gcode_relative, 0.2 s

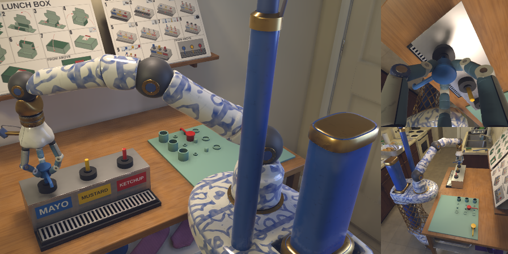R 398 491 180, 0 -3 -100, 41 -91 3, 25, tips 0 -21 145, 17 10 145, -17 10 145. Base. Camera -550 630 790, 73 -49 -47, -54 -84 2

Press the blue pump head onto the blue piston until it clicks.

G91 G1 X0.9 Y0.5 Z4.4 A0.0 B0.0 C0.0 S12.3
M100 (thumb) 0.0 -21.2 10.1
M100 (index) 26.1 15.1 18.1
M100 (middle) -25.2 15.0 17.1
